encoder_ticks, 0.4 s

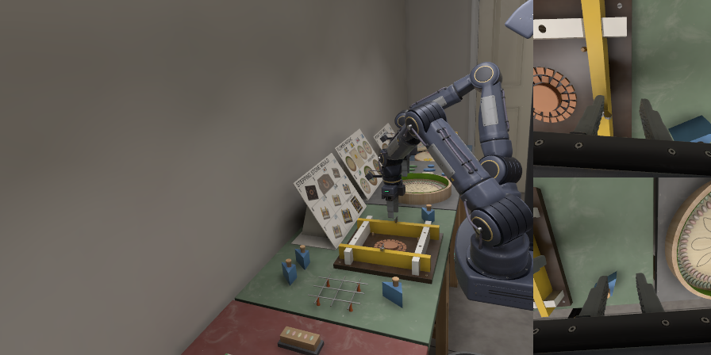R joints 30 10 22 106 -26 64 3, 392 -331 1017, 0 0 -100, -1 -100 0, 36. L joints -46 57 -2 83 -16 56 48, 407 -139 917, 0 0 -100, -12 -99 0, 46. Torso joints 524. Base. Camera 100 1275 1564, 49 -82 -30, -87 -48 -13
2392,2159,2296,3256,1749,2776,2083,36,1529,2697,2031,2989,1869,2681,2598,46,524,0,0,2048

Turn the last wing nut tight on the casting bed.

2392,2158,2296,3257,1749,2776,2084,36,1494,2675,2032,3050,1876,2646,2642,46,524,0,0,2048
